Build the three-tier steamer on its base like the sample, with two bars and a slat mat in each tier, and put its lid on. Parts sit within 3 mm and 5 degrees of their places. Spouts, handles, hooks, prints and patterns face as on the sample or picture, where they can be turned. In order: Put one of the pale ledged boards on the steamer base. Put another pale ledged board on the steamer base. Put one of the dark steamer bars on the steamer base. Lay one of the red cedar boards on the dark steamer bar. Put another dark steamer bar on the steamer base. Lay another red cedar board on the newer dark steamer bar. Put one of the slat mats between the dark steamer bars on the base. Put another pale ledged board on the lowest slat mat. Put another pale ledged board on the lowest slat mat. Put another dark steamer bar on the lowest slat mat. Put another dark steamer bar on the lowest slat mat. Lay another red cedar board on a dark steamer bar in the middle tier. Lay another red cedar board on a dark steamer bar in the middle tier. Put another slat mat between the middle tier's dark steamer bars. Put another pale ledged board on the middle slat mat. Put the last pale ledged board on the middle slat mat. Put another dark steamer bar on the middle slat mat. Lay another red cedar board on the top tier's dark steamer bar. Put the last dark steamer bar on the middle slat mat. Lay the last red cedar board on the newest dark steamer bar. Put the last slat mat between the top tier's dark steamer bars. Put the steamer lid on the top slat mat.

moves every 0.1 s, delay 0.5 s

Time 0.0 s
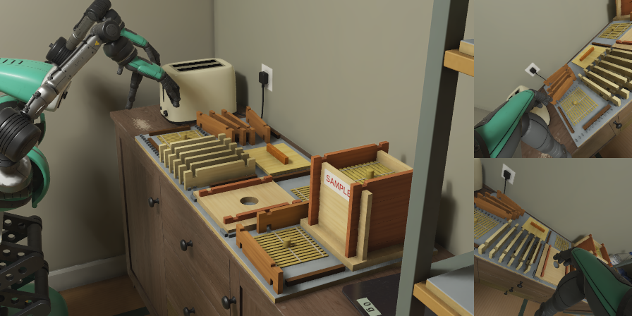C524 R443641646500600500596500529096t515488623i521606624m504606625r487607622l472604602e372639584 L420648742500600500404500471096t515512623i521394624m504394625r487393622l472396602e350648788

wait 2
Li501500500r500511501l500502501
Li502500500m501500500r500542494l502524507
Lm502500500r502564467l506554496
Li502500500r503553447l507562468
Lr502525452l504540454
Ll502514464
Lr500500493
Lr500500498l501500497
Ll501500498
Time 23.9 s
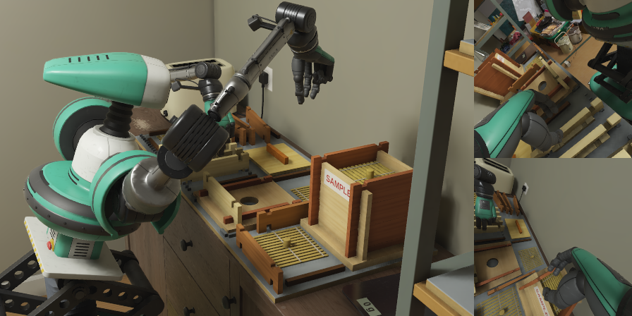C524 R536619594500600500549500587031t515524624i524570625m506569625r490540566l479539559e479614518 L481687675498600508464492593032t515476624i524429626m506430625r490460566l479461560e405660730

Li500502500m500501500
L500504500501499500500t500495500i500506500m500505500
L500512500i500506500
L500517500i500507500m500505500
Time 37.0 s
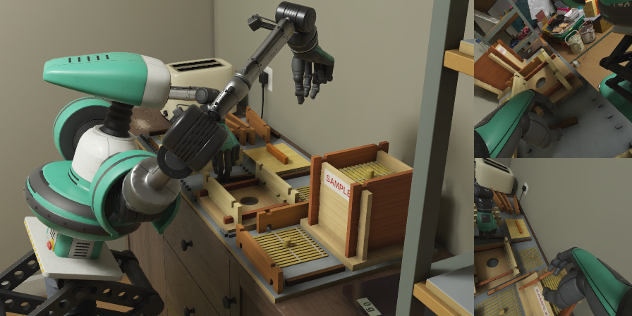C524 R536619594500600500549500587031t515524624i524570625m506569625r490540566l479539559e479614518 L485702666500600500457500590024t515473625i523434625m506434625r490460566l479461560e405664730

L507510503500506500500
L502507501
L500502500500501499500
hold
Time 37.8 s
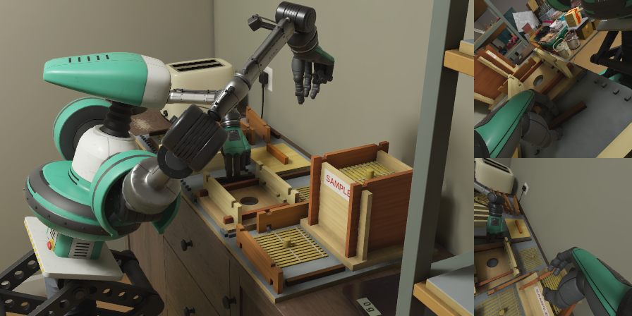C524 R536619594500600500549500587031t515524624i524570625m506569625r490540566l479539559e479614518 L493706669500600500476500597024t515473625i523434625m506434625r490460566l479461560e415667728

Lt500494500i500504500m500506500
Lt500494500i500504500m500505500
L500500500t500494500i500504500m500506500
Lt502489498i498502500m499505499
Lt502486495i498506498m499506497
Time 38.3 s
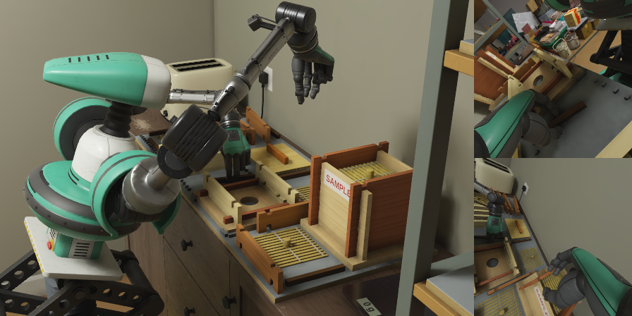C524 R536619594500600500549500587031t515524624i524570625m506569625r490540566l479539559e479614518 L493707669501600500476500597017t515469625i523437625m506437626r490460566l479461560e415667728

hold
Lt502488496
hold
hold
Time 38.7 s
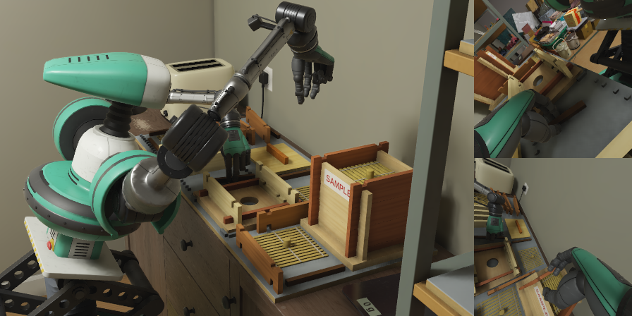C524 R536619594500600500549500587031t515524624i524570625m506569625r490540566l479539559e479614518 L493707669501600500476500597009t515465625i523440625m506441627r490460566l479461560e415667728

Lt501488496
hold
hold
hold
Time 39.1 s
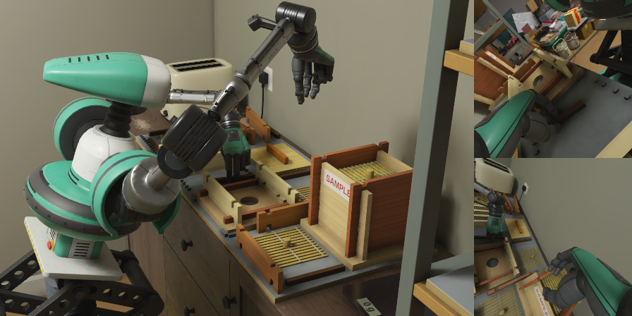C524 R536619594500600500549500587031t515524624i524570625m506569625r490540566l479539559e479614518 L493707669501600500476500597008t515463625i522441625m506441626r490460566l479461560e415667728

L500492500
L500482499500499500500
L500469498500498500500
L500460497500496500500e502483499
L502456492500490500500
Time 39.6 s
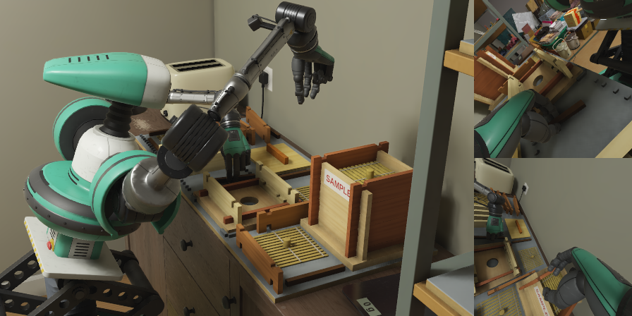C524 R536619594500600500549500587031t515524624i524570625m506569625r490540566l479539559e479614518 L493707669501600500476500597008t515463625i522441625m506441626r490460566l479461560e415667728

L504459485500485500500
L507468475500483501500
L510477466500482500500
L512489460500482500500e518482491
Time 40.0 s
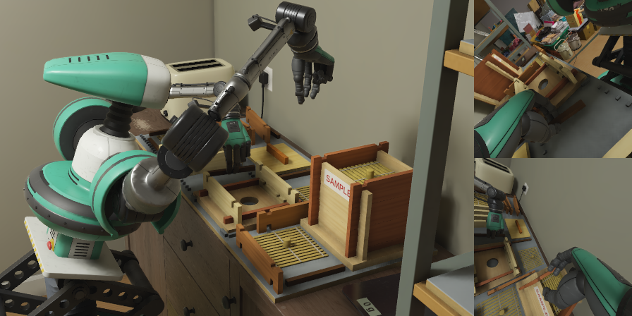C524 R536619594500600500549500587031t515524624i524570625m506569625r490540566l479539559e479614518 L493698669501600500474500597008t515463625i522441625m506441626r490460566l479461560e416665728

L512498458500482500500
L512505460500483500500
L510510464500485500500
L507512476500489499500
